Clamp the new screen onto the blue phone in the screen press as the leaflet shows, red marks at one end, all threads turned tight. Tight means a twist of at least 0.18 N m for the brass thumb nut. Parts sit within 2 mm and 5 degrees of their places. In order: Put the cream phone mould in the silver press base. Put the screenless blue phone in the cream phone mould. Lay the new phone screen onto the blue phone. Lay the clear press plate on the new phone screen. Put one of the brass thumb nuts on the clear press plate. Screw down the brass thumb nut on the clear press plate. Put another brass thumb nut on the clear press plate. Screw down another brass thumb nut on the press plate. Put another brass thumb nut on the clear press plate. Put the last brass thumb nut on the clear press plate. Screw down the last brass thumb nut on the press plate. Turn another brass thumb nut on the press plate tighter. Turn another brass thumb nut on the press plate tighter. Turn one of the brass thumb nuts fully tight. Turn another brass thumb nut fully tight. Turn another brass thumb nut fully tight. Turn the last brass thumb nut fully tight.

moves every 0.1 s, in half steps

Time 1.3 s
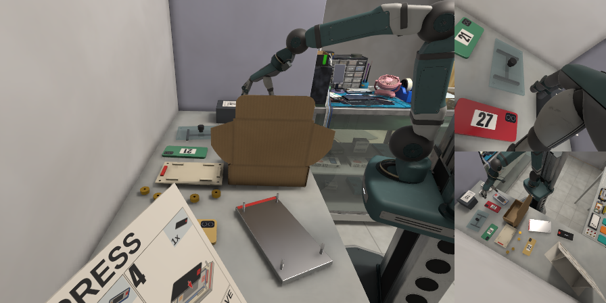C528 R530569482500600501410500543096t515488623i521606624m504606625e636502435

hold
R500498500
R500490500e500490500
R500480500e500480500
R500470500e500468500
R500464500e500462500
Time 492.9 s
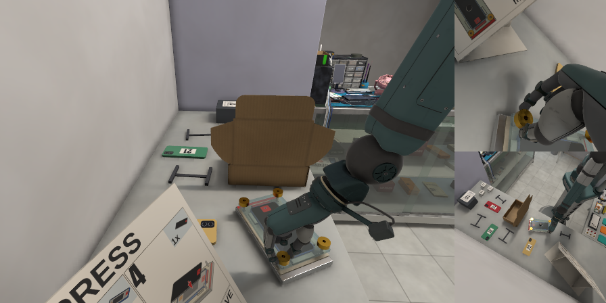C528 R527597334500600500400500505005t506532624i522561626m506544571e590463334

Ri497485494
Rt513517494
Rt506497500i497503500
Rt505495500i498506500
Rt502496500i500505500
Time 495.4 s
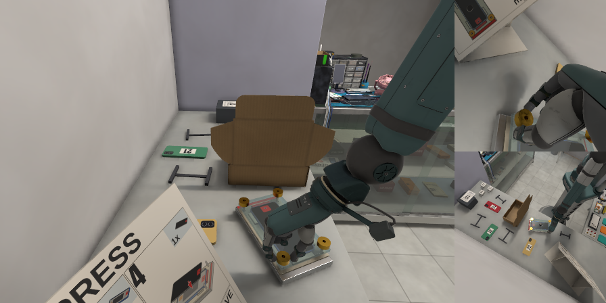C528 R527597334500600500400500505013t512527625i515566626m506544571e590463334

Rt491501500i510499500
Rt486505500i513495500
Rt488507500i512493500
Rt496509499i505491499
Rt506513499i497488497
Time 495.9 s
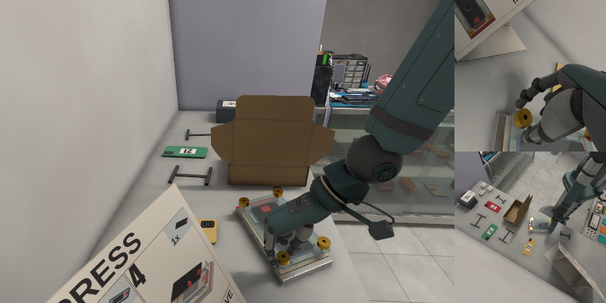C528 R527597334500600500400500506005t500532625i531561626m506544571e590463335

Rt512516498i492484495
Rt514511499i492487496
hold
Rt513511498
Rt513512496i494487494
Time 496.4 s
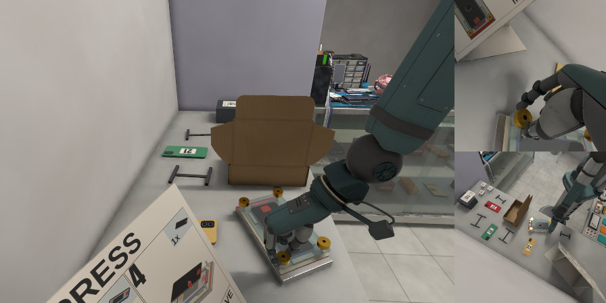C528 R527597334500600500400500506003t504534625i526559626m506544571e590463335

Rt514513496i494487494
Rt514514495i494486493
Rt514515495i495486494
Ri495485494
Rt514516495
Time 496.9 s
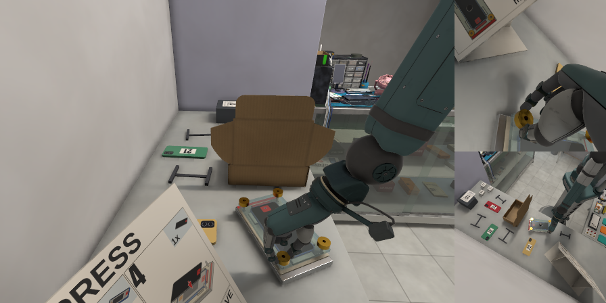C528 R527597334500600500400500505006t506532624i519562625m506544571e590464334

Rt509498500i496501500
Rt509496500i498504500
Rt508495500i499506500
Rt502498500i502503500
Rt493500500i507500500
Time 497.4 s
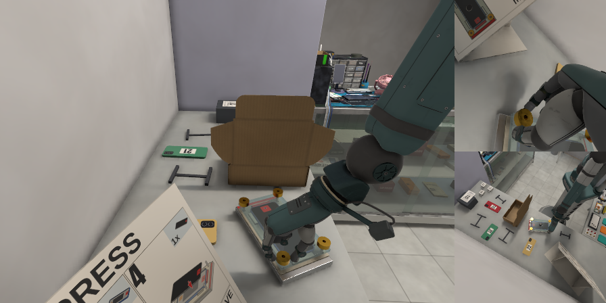C528 R527597334500600500400500505015t514526624i516567625m506544571e590463334

Rt487504500i512496500
Rt486507500i513493500
Rt492508500i508492499
Rt502511499i500490498
Rt510515498i493486496
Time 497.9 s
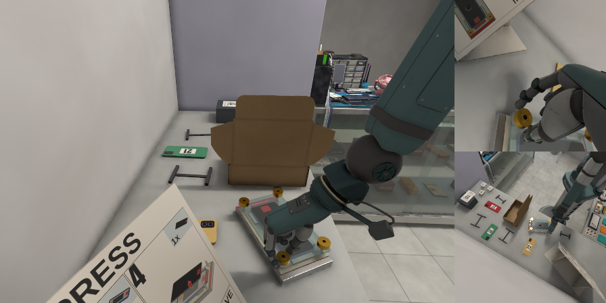C528 R527597334500600500400500506003t500534624i530559625m506544571e590463335

Rt513516498i492484495
Rt514510499i493487496
hold
Rt514511497i494487494
Rt515512497i494487494
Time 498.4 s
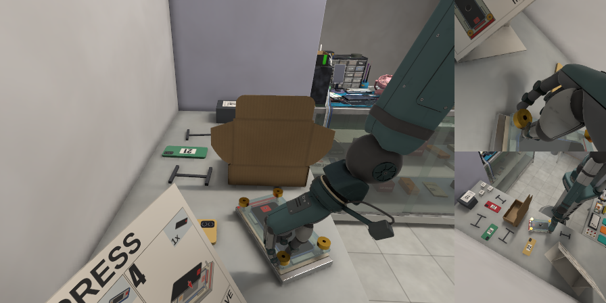C528 R527597334500600500400500506002t503534625i526560626m506544571e590463335

Rt515513496
Rt516514495i495486494
Ri496485494
Rt514516495i496485494
hold
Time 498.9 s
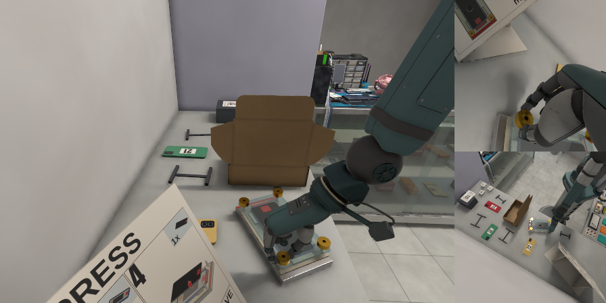C528 R527597334500600500400500505007t506531624i518562625m506544571e590464334

Rt508497501i496503500
Rt508494501i497505500
Rt507495500i499505500
Rt499498500i505502500
Rt490502500i511498500
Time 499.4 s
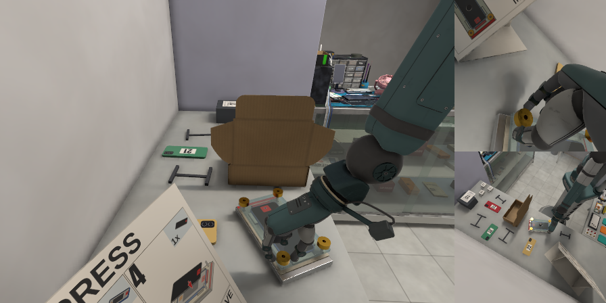C528 R527597334500600500400500506015t512526625i518568626m506544571e590463334

Rt486506500i513494500
Rt489508499i510492499
Rt498510499i503491498
Rt507513499i496488497
Rt512515498i492484495
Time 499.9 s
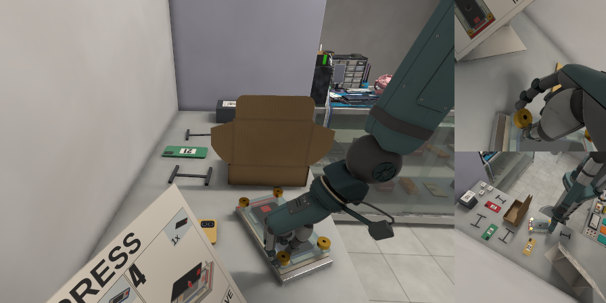C528 R527597334500600500400500506001t501535624i530559625m506544571e590463335

Rt514510499i493487496
hold
Rt514510498i494487495
Rt514512497i493487494
Rt515513496
Ri494486494
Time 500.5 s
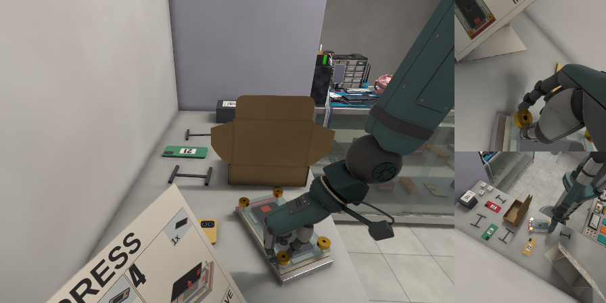C528 R527597334500600500400500505005t505533624i523561625m506544571e590463334

Rt514515495i495486494
Rt514516494
Ri497485494
Rt508498500i496502500
Rt508495501i497504500
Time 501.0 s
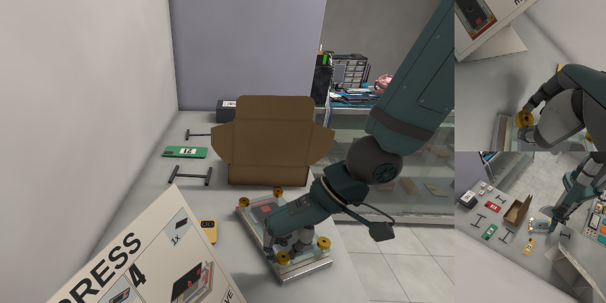C528 R527597334500600500400500505010t509529624i516564625m506544571e590464334

Rt507495501i499505500
Rt501498500i503503500
Rt493501500i509500500
Rt487504500i513496500
Rt487507500i513493500
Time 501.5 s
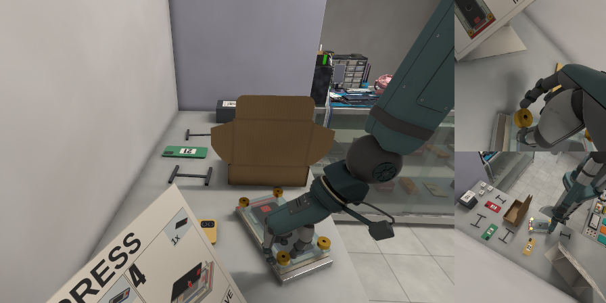C528 R527597334500600500400500506012t504528625i526565626m506544571e590463335

Rt493508499i506492499
Rt503512499i498488498
Rt511515498i492485495
Rt513515498i492484495
Rt514510499i493487496
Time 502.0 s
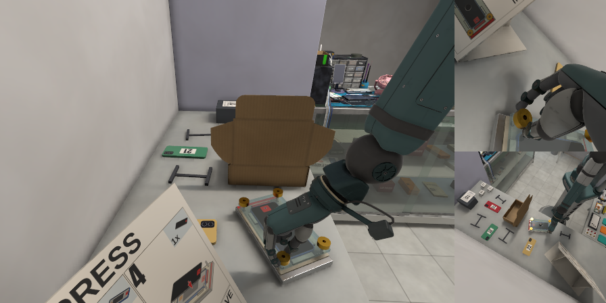C528 R527597334500600500400500506001t502535624i527559626m506544571e590463335

Rt514510498i494488495
Rt515511497i494487494
hold
Rt515513496i495486494
Rt515514495i494486494
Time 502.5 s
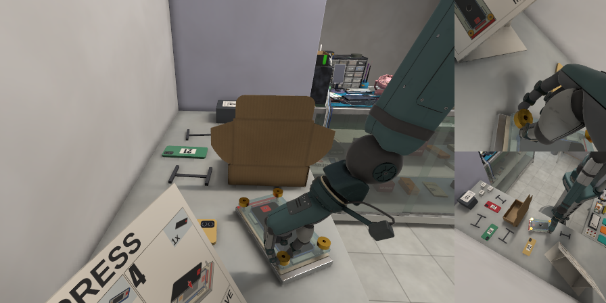C528 R527597334500600500400500505004t505533624i524560626m506544571e590463334

Rt514515495
Rt514516495
hold
Rt508497500i497503500
Rt507494500i497506500
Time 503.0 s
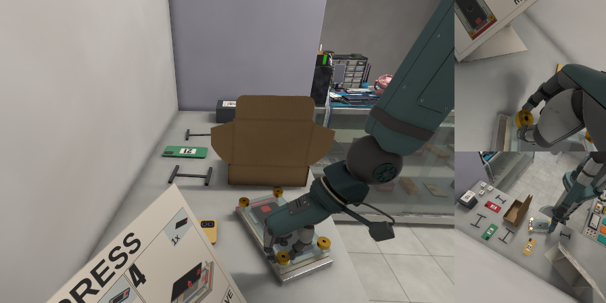C528 R527597334500600500400500505010t510529624i517564626m506544571e590464334

Rt505495500i500505500
Rt496499500i506501500
Rt489503500i511497500
Rt486507500i513494500
Rt491508500i509493499
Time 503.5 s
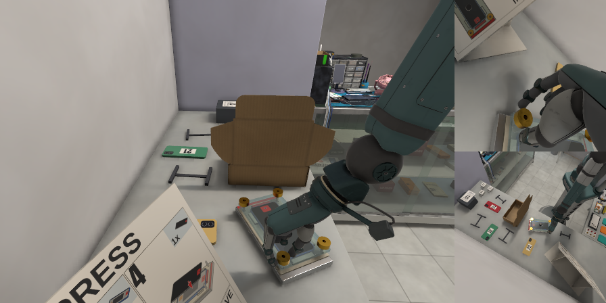C528 R527597334500600500400500506009t501529624i528564626m506544571e590463335

Rt500510500i502491499
Rt509514499i495486497
Rt513516498i492484495
Rt514510499i493487496
Ri493487495
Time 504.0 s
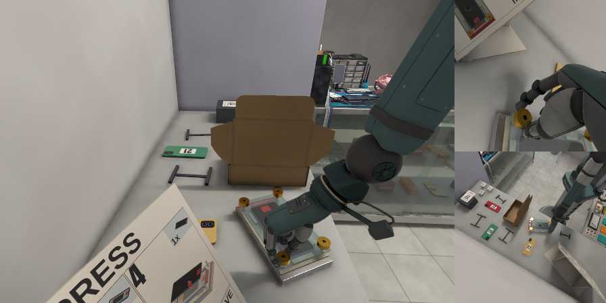C528 R527597334500600500400500506002t503535625i528559626m506544571e590463335

Rt514511498
Rt514512497i494487494
Rt514512496i493487494
Rt515513496
Rt515514495i495486494
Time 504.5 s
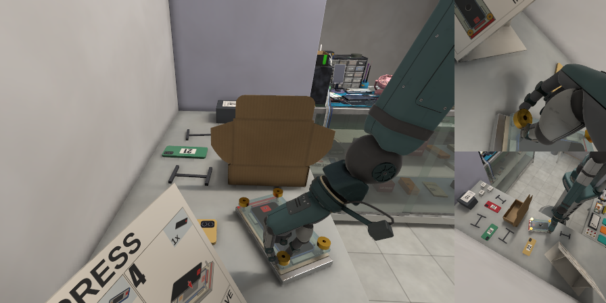C528 R527597334500600500400500506004t504533624i522561626m506544571e590464335

hold
Rt513516495i497485494
Rt505498500i497502499
Rt505495501i499505500
Rt504495500i501505500
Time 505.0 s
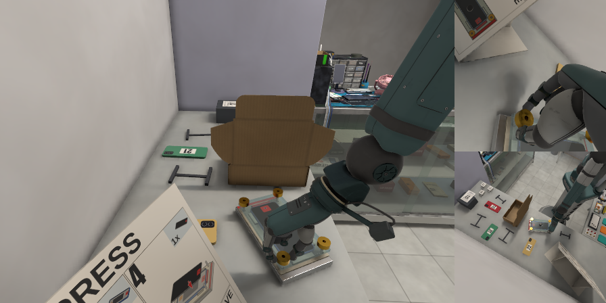C528 R527597334500600500400500505012t510528625i518566625m506544571e590464334

Rt499498500i504502500
Rt492501500i508498500
Rt489505500i511495500
Rt490507500i510494500
Rt497509500i503492499
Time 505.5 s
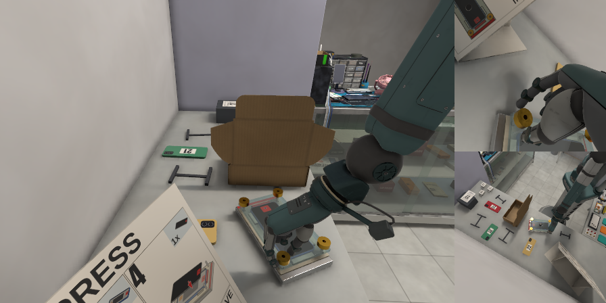C528 R527597334500600500400500506007t499531625i530562625m506544571e590463335

Rt506512499i496488497
Rt512515498i492484495
Rt515510499i493487496
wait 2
Rt513510498
Ri494487495
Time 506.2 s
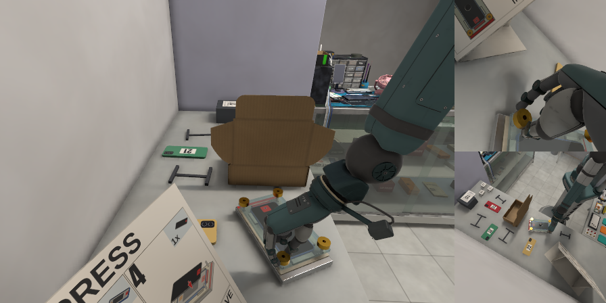C528 R527597334500600500400500506002t503535625i527559626m506544571e590463335

hold
Rt514511497
Rt514512497i496487494
hold
Rt503499500i500501499
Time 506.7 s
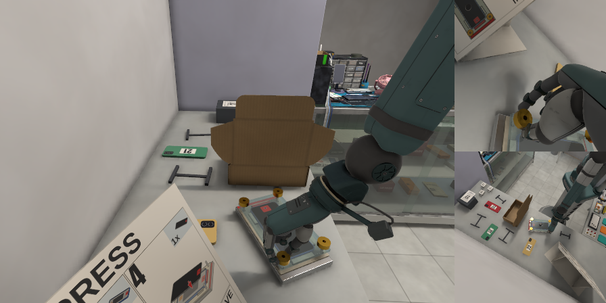C528 R527597334500600500400500505003t503534624i524560625m506544571e590464335

Rt502497501i502503500
Rt500495501i503504500
Rt499497500i503502500
Rt497500500i503500500
Rt496502500i504498500
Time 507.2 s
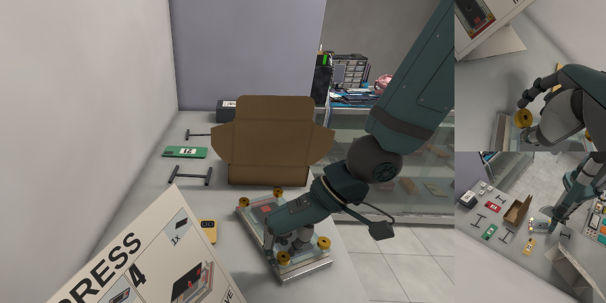C528 R527597334500600500400500506009t502529624i527564625m506544571e590463334

Rt496504500i504497500
Rt499505500i502495500
Rt505509499i497491498
Rt511513498i492486496
Rt513515497i491484494
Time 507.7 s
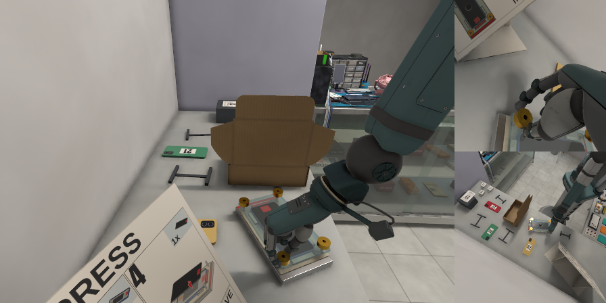C528 R527597334500600500400500506000t501536624i529558625m506544571e590463335

Rt514509499i493488496
hold
Ri495488496
hold
hold
Rt514510499
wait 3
Rt509511498i497488495
Rt502503500i500496498
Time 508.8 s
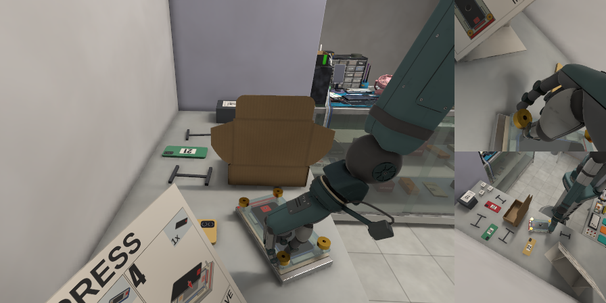C528 R527597334500600500400500506001t502535624i526559626m506544571e590463334

Rt498496500i503502499
Rt499495501i502504500
Rt504493500i498505500
Rt509493500i492506500
Rt513494500i488505500
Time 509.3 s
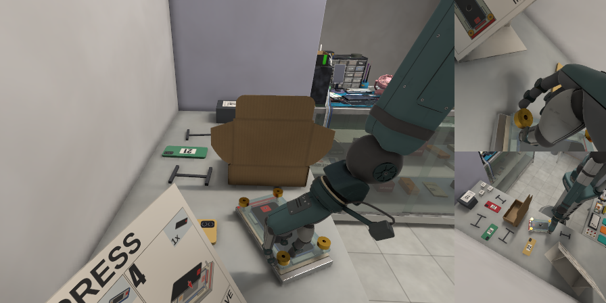C528 R527597334500600500400500506010t504529624i525565625m506544571e590463334

Rt499500500i501500500
Rt501500500i499500500m500500502
Rt505499500i496501500m500500504
hold
Rt506508500i495498500
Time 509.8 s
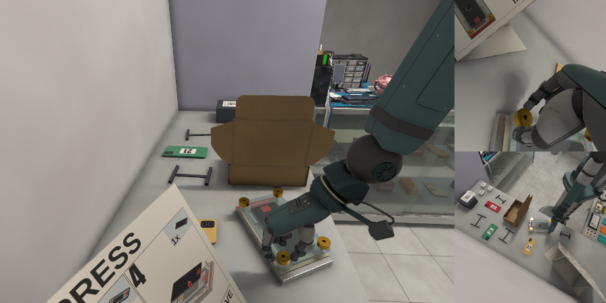C528 R527597334500600500400500506015t514526625i516568625m506544574e590463335

Rt502507500i498496500
Rt500501500i499495500
Rt501504499i500498500
Rt501510497i501492498m500500498
Rt502517495i502487496m500500497
Rt502520494i502485495m500500497
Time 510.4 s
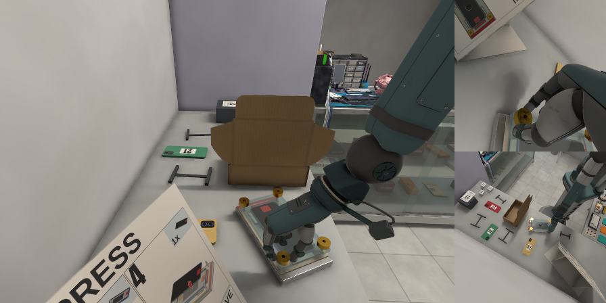C528 R527597334500600500400500506010t515529625i515565626m506544573e590463335

Rm500500497
Ri502485495m500500497
Rm500500497
Rm500500497
hold
Rm500500497
hold
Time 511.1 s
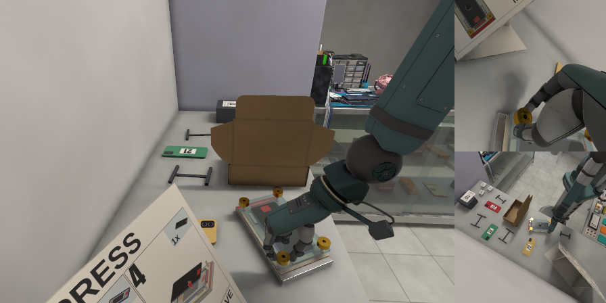C528 R527597334500600500400500506009t514530625i515564625m507544566e590463335

Rm500500497
hold
Rm500501497
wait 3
Rt501511497i502489497m500500501
Rt500498500i500502500m500500502
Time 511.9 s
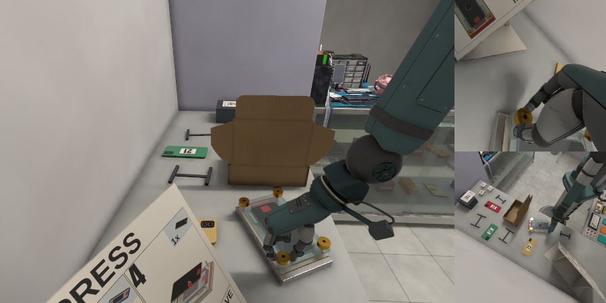C528 R527597334500600500400500506010t514529625i515564625m507545563e590463335

Rt499495500i501505500m500500503
Rt494497500i505503500m500500503
Rt489502500i511499500
Rt486506500i514494500m500499502
Rt489508500i510492500
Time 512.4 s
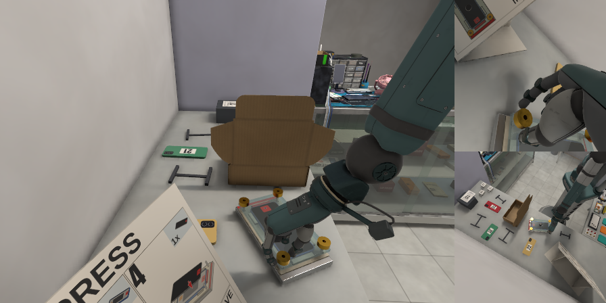C528 R527597334500600500400500506010t501529625i528564626m507545567e590463335

Rt497510500i503491499m500500502
Rt507514499i495487497
Rt513516498i492485495
Rt515510499i493488496m500500501
hold
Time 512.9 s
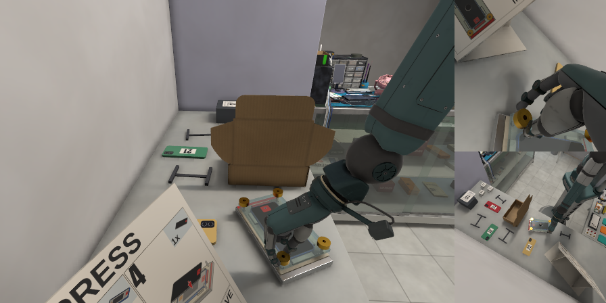C528 R527597334500600500400500506001t501536625i527560626m507545568e590463335

Rt515509498i495488495
Ri495488495
Rt515511496i494487494
Rt516512496i494487494
Rt516512496
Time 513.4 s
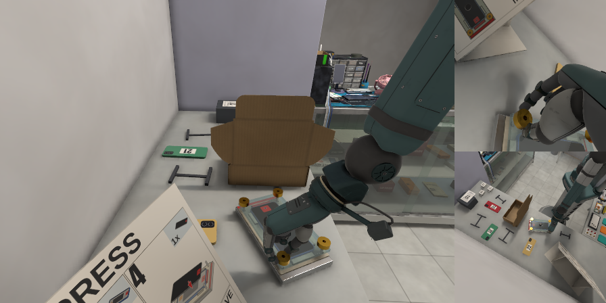C528 R527597334500600500400500506003t502535623i521561625m507545569e590464335

Rt516513496i496486495m500500501
Rt517513496
Rt512495502i496503500
Rt512492502i498506500
Rt512492502i499507500
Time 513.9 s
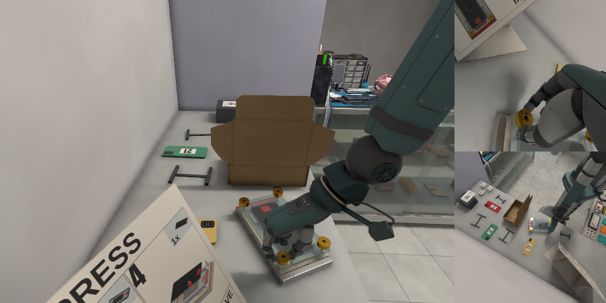C528 R527597334500600500400500505013t511528625i516566625m507545570e590464334

Rt502496500i503503500
Rt492500500i508500500
Rt487505500i513495500
Rt487508500i513493500
Rt494509500i507492500
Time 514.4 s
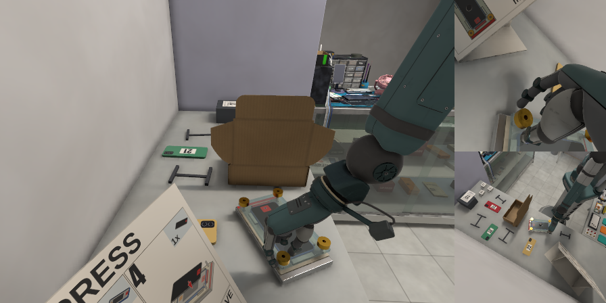C528 R527597334500600500400500506008t499530625i530563626m507545570e590463334

Rt504512499i498489498
Rt511516498i492485495
Rt513515497i492484494
Rt514509499i493488496
hold
